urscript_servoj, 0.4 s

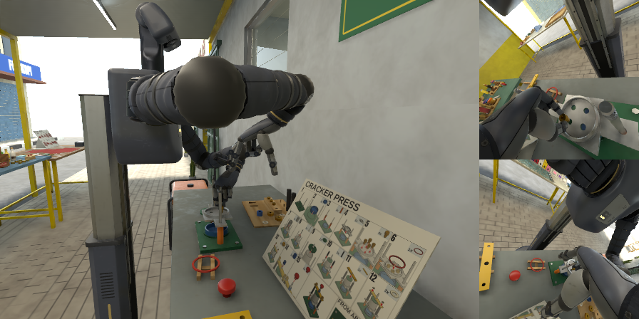R joints 86 72 -80 120 -51 97 90, 319 -266 332, 1 0 -100, -80 60 0, 96, tips 15 -12 123, 24 104 125, 6 106 125, -10 40 66, -21 39 59. L joints 30 27 -58 119 75 -88 -60, 274 15 132, 0 -3 -100, 67 74 -3, 5, tips 15 -33 124, 16 -61 125, 7 -45 63, -10 -43 56, -22 -42 51. Torso joints 849. Base. Camera 162 -871 466, 20 97 -17, 98 -20 1
servoj([1.5069, 1.2611, -1.4037, 2.1012, -0.8887, 1.6992, 1.5633]) # right
rq_move(0) # right
set_thumb([0.015, -0.012, 0.123]) # right
set_index([0.024, 0.104, 0.125]) # right
set_middle([0.006, 0.106, 0.125]) # right
set_ring([-0.010, 0.040, 0.066]) # right
set_little([-0.021, 0.039, 0.059]) # right
servoj([0.5161, 0.4745, -1.0052, 2.0710, 1.3130, -1.5436, -1.0479]) # left
rq_move(243) # left
set_thumb([0.015, -0.033, 0.124]) # left
set_index([0.016, -0.061, 0.125]) # left
set_middle([0.007, -0.045, 0.063]) # left
set_ring([-0.010, -0.043, 0.056]) # left
set_little([-0.022, -0.042, 0.051]) # left
set_torso([0.849])
set_base([0.000, 0.000, 0.0000])

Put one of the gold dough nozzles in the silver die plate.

set_index([0.024, 0.105, 0.124]) # right
set_ring([-0.010, 0.040, 0.065]) # right
servoj([0.5168, 0.4708, -1.0054, 2.0522, 1.3194, -1.5426, -1.0587]) # left
rq_move(255) # left
set_thumb([0.016, -0.043, 0.121]) # left
set_index([0.017, -0.050, 0.122]) # left
set_ring([-0.011, -0.042, 0.056]) # left
set_base([0.000, 0.000, -0.0001])
